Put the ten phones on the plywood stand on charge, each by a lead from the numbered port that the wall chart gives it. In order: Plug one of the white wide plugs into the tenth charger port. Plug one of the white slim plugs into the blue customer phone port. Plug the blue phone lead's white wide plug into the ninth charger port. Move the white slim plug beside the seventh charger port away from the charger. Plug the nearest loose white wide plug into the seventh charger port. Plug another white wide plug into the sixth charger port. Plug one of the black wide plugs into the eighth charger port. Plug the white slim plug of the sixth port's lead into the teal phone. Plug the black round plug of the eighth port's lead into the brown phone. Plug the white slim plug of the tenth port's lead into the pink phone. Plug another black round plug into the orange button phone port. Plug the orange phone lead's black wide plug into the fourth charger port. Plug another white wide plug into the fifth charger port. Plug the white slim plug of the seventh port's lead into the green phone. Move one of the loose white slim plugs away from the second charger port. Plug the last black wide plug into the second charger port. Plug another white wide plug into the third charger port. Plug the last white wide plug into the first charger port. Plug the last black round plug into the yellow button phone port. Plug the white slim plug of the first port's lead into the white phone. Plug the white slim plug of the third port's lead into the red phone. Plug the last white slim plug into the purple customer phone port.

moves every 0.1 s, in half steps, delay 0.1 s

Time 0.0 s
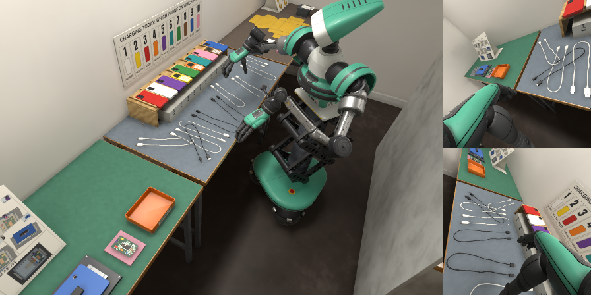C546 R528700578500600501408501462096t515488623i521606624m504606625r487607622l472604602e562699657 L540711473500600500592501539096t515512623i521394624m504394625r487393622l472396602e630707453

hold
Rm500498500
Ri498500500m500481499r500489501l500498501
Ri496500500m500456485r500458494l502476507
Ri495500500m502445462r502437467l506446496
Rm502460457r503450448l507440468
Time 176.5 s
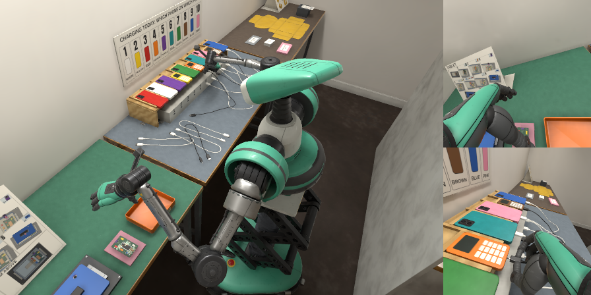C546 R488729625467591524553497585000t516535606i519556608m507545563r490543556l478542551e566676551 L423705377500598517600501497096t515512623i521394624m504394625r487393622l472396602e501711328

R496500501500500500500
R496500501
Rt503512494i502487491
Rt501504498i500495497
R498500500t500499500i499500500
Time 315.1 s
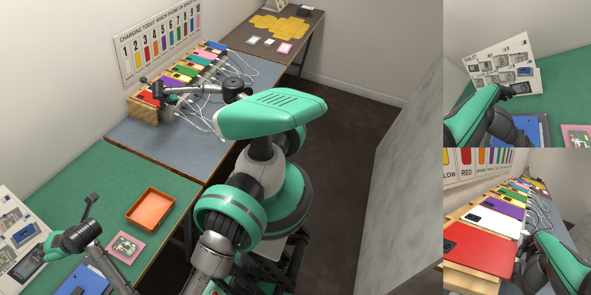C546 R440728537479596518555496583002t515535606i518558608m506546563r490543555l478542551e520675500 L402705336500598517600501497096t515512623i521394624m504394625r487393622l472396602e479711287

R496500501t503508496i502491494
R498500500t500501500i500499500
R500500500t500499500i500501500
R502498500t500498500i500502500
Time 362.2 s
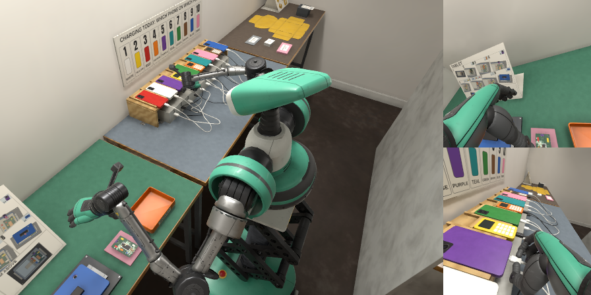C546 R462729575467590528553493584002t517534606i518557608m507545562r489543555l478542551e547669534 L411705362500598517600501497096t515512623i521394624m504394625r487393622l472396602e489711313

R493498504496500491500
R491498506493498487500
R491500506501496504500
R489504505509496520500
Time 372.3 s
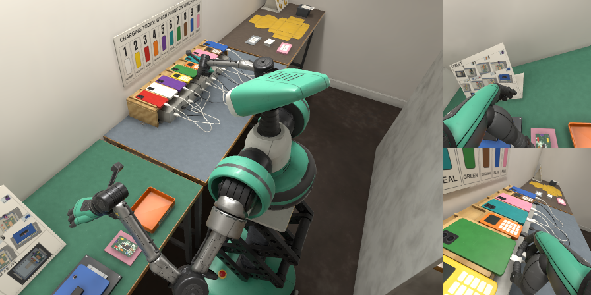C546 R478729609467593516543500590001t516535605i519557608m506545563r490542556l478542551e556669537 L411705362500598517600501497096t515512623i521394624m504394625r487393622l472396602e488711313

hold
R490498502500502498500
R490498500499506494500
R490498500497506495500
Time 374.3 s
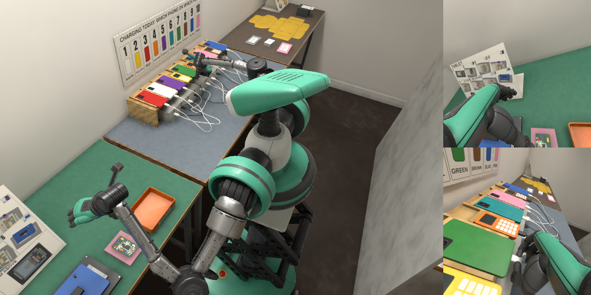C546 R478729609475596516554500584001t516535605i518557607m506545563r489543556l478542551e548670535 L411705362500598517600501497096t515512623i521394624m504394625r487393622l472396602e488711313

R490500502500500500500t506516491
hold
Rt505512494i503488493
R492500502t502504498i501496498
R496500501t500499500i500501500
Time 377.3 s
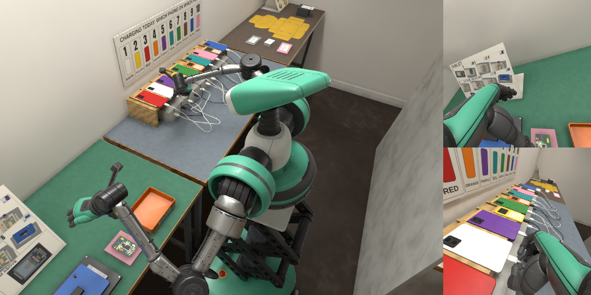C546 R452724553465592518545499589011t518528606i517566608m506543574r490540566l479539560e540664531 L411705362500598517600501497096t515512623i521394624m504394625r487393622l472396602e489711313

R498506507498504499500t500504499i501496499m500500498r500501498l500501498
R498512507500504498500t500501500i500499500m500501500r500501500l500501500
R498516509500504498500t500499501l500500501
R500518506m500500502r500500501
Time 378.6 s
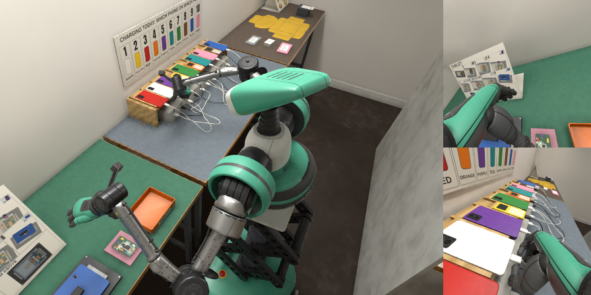C546 R451729556467593518548500588009t518529607i518564608m506543574r490541566l479539560e538666530 L411706362500598517600500497096t515512623i521394624m504394625r487393622l472396602e489711313

R502498500
Rt500503500i501495500
Ri500495500
Rt500500499i500498499
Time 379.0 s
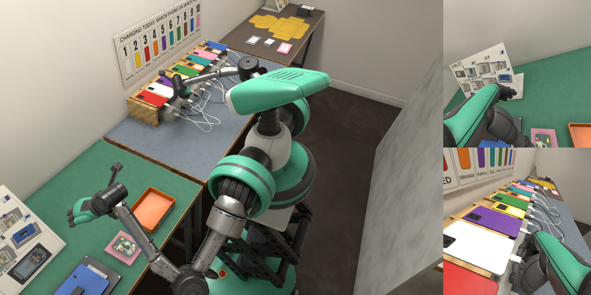C546 R452729556467593518548500588002t518534607i519559608m506543574r490541566l479539560e538666530 L411706362500598517600500497096t515512623i521394624m504394625r487393622l472396602e489711313

Rt501507495i501492495m500500497r500500498l500500498
Rt502514491i503487491r500500497l501500497
Rt502515491i503486491m500500497r500500497
Rt502516492i503484491m500500497r500500497l501501497
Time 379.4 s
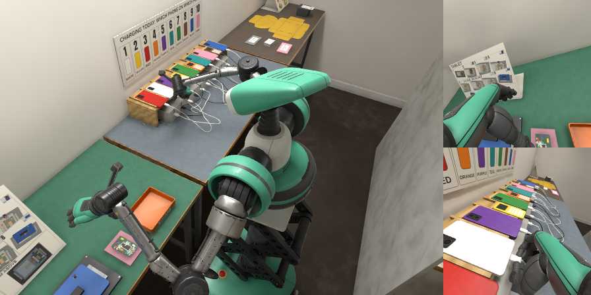C546 R452729556467593518548500588001t518535605i519557607m507543572r490540564l479539558e538666530 L410706362500598517600500497096t515512623i521394624m504394625r487393622l472396602e489711313

R500498500m500500497r500500497
Rt502516491m500500497r500500497l500500498
Rm500500497r500500497l500500498
hold
Rm500500497r500501497l500501498
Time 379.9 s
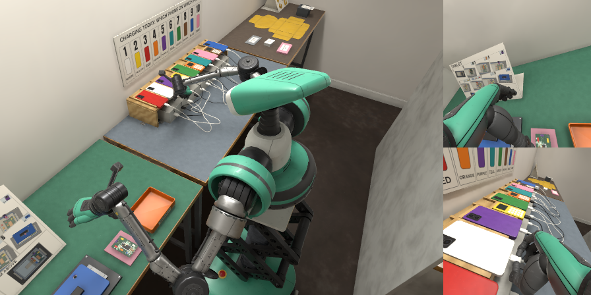C546 R452729556467593518548500588000t518535606i519557608m507543567r490540560l479540554e538666530 L411705362500598517600501497096t515512623i521394624m504394625r487393622l472396602e489711313

R498498500
hold
Ri503484490m500501498r500501498l500501498
hold
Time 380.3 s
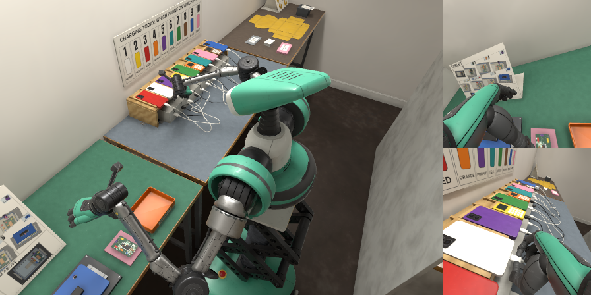C546 R452729556467593518548500588000t518535606i519557608m507543565r490541557l478541552e538666530 L411705362500598517600501497096t515512623i521394624m504394625r487393622l472396602e489711313

R498500500
Rm500501499r499501499
hold
R496498501
hold
R495498503500502500500
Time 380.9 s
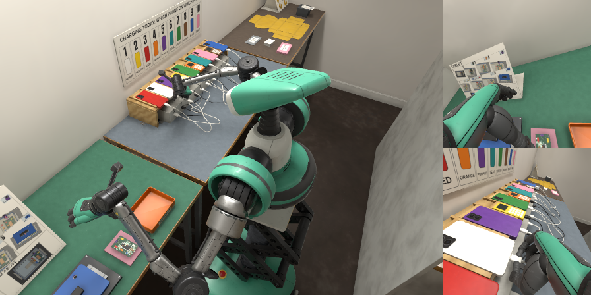C546 R452729556467593518548500588001t518535606i519557607m507545563r490542556l478542551e537666530 L411705362500598517600501497096t515512623i521394624m504394625r487393622l472396602e489711313

R493500504
R493500504
R491500504
R493500504500500498500
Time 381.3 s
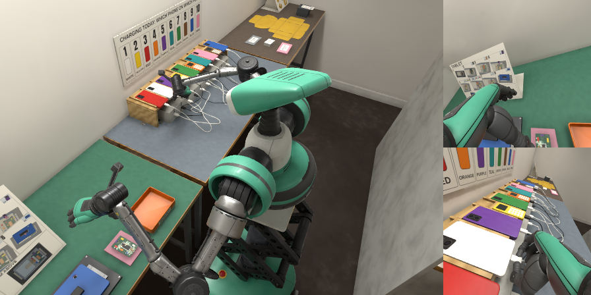C546 R451729556467593519549500587001t517535606i518557607m507545563r490543556l478542551e537667530 L411705362500598517600501497096t515512623i521394624m504394625r487393622l472396602e489711313

hold
hold
R492498502500502500500
hold
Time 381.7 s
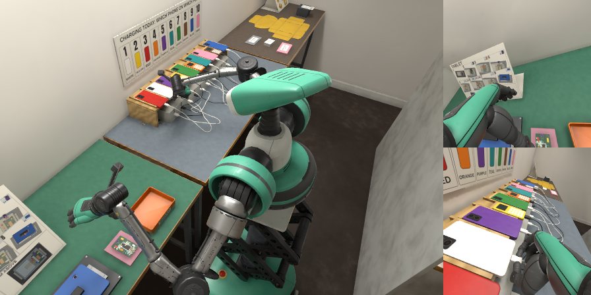C546 R451729556468593518549500587001t516535606i519557607m507545563r490543556l478542551e536667530 L411705362500598517600501497096t515512623i521394624m504394625r487393622l472396602e489711313

R490500502498502500500
R491500504498504499500
R491498504500504498500
hold
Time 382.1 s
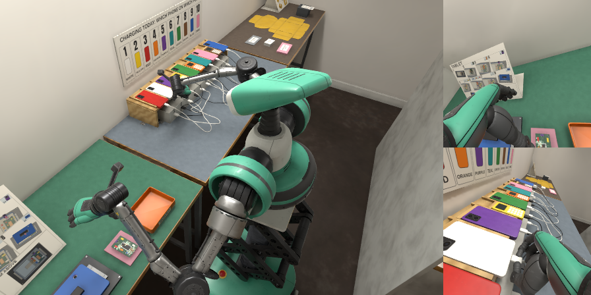C546 R451729556469593518551500586001t516535606i518557607m507545563r490543556l478542551e535667529 L411705362500598517600501497096t515512623i521394624m504394625r487393622l472396602e489711313

hold
R495500503t504512494i503488493
R496498501t501504498i501495498
R498498500t500499500i500501500
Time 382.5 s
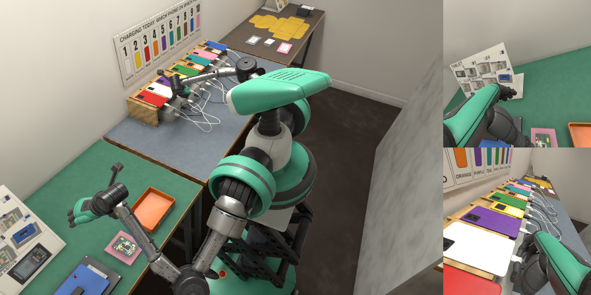C546 R451729556469593519552500585001t516535606i518557607m507545563r490543556l478542551e535667529 L411705362500598517600501497096t515512623i521394624m504394625r487393622l472396602e489711313

Rt500499500
R500498500t500498501i500501500
R502496500t500497501i500501500
R506490499t500494501i499506499m500499502r500499502l500499501
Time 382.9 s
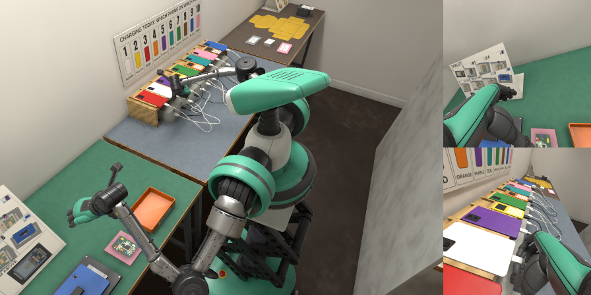C546 R451729556469593519552500585004t516533606i518559608m507545563r490543556l478542551e535667529 L410706362500598517600500497096t515512623i521394624m504394625r487393622l472396602e489711313

R509480496t501494499i499507499m500499505r501497503
R520466491500492500500t501498499i499505500m500500506r500499506l501498505
R535454483500484500500m500500506r500499504l501499503e550472520
R557448473500476500500t501501500m500500506l501499503
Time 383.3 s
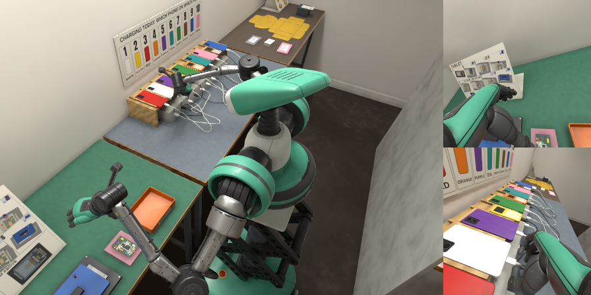C546 R454723554468593518549500587012t516528606i517566608m507544568r490540560l478540554e539665531 L410706362500598517600500497096t515512623i521394624m504394625r487393622l472396602e489711313

R578450464500470500500m500499505r500501504l500499504
R596462455500470498500r500501504
R607474449498472499500l500500503
R607484449498474499500r500500502
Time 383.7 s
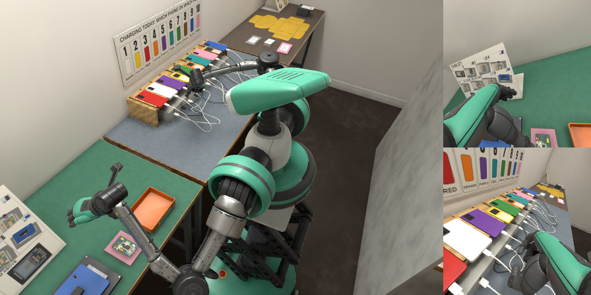C546 R472714546465593511529500596011t517528606i517566608m507543574r490541565l478539558e559661537 L411706362500598517600500497096t515512623i521394624m504394625r487393622l472396602e489711313

R599488451500476500500r500499501
R571492464500480500500
R542496479500486498500
R518498491500492498500
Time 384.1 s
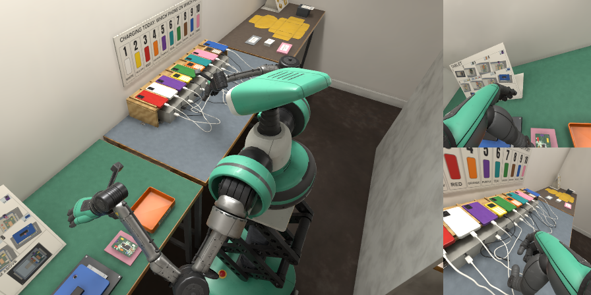C546 R489712537463593506515500599011t517528606i517566608m507543574r490540566l478539559e583666537 L411705362500598517600501497096t515512623i521394624m504394625r487393622l472396602e489711313

hold
R500500500
hold
hold
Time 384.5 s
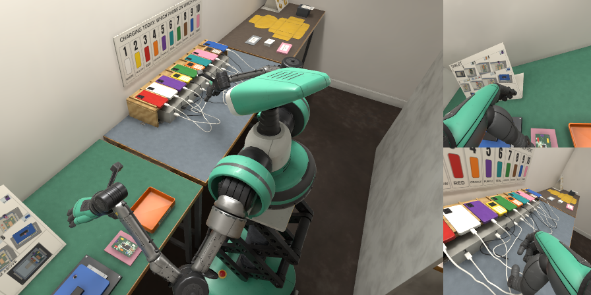C546 R491712536464593504511500599011t517528606i517566608m507543574r490540566l478539559e586667536 L410706362500598517600500497096t515512623i521394624m504394625r487393622l472396602e489711313

hold
hold
hold
hold
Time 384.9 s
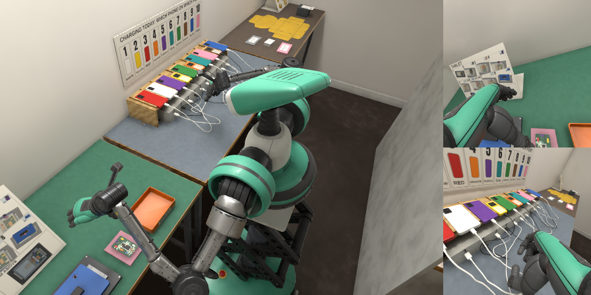C546 R491712536464593504511500599011t517528606i517566608m507543574r490540566l478539559e586667536 L411706362500598517600501497096t515512623i521394624m504394625r487393622l472396602e489711313

hold
hold
hold
hold
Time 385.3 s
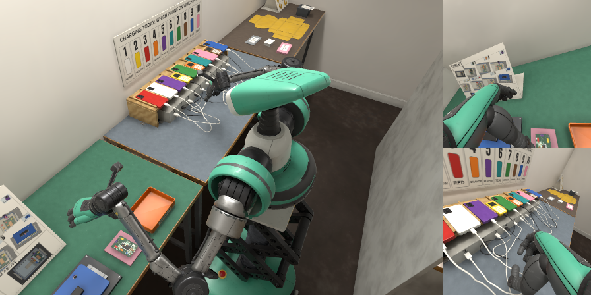C546 R491712536464593504511500599011t517528606i517566608m507543574r490540566l478539559e586667536 L411706362500598517600501497096t515512623i521394624m504394625r487393622l472396602e489711313

done
